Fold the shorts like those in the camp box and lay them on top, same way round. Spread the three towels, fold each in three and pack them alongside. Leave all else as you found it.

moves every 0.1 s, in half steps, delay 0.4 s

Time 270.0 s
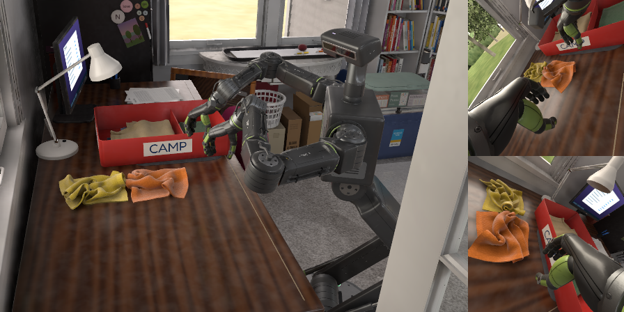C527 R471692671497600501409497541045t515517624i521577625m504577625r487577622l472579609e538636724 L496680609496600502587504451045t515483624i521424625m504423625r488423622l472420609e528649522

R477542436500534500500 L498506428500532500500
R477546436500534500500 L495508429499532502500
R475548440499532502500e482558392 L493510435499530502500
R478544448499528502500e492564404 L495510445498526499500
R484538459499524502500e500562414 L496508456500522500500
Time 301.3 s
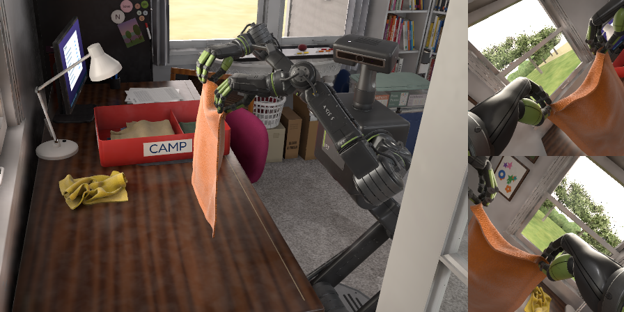C527 R483612599456585471429447453001t519542622i521560625m504557625r487554622l473555609e529609698 L499612542448585511583553482000t514457621i521441625m504441624r488446622l472444609e585629490

hold
hold
hold
R501498503
hold
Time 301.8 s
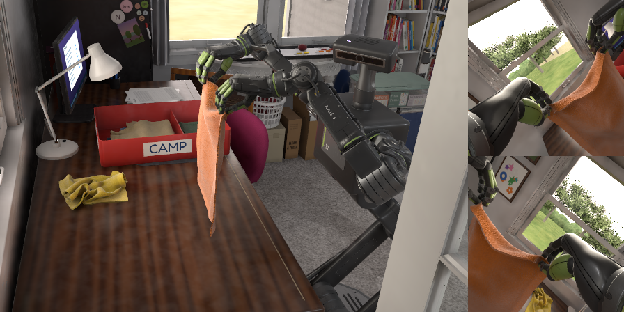C527 R483612599456585470429447453001t519542622i521560625m504557625r487554622l473555609e528609697 L499612542448585511583553482000t514457621i521441625m504441624r488446622l472444609e587629489

L501498503
hold
hold
hold
hold
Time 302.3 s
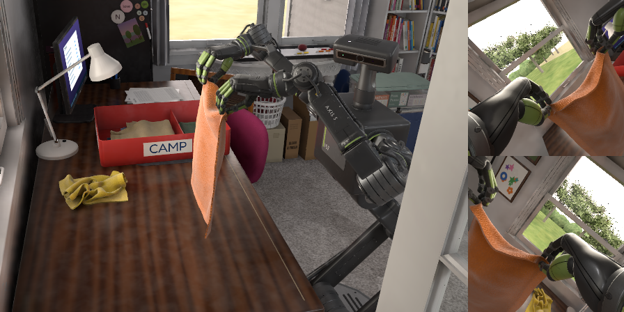C527 R483612598456585470430447453001t519542622i521560625m504557625r487554622l473555609e528609697 L499612542448585511583553482000t514457621i521441625m504441624r488446622l472444609e587629489

hold
hold
hold
hold
hold
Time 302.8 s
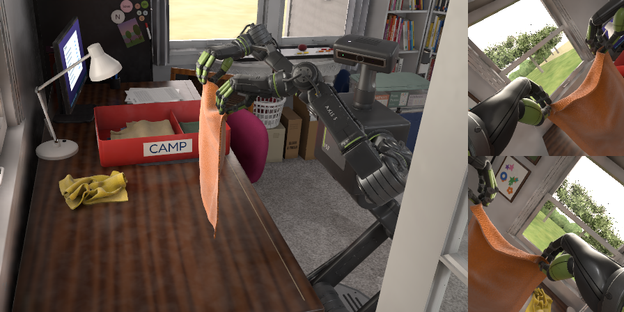C527 R483612598456585470430447453001t519542622i521560625m504557625r487554622l473555609e528609697 L499612542448585511583553482000t514457621i521441625m504441624r488446622l472444609e587629489

hold
hold
hold
hold
hold
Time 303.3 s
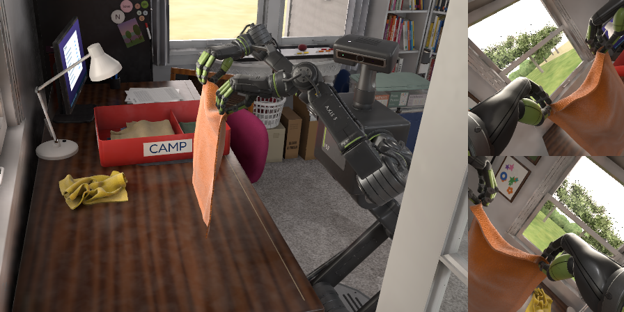C527 R483612598456585470430447453001t519542622i521560625m504557625r487554622l473555609e528609697 L499612542448585511583553482000t514457621i521441625m504441624r488446622l472444609e587629489

hold
hold
hold
hold
hold
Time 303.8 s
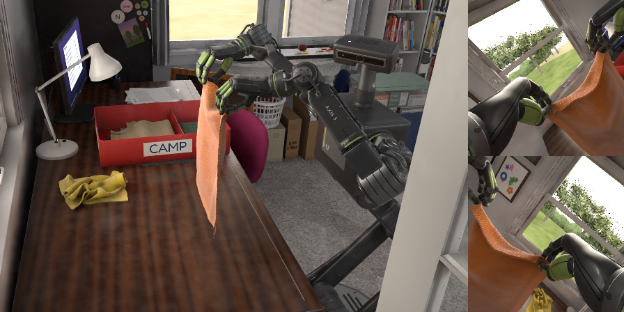C527 R483612598456585470430447453001t519542622i521560625m504557625r487554622l473555609e528609697 L499612542448585511583553482000t514457621i521441625m504441624r488446622l472444609e587629489

hold
hold
hold
hold
hold
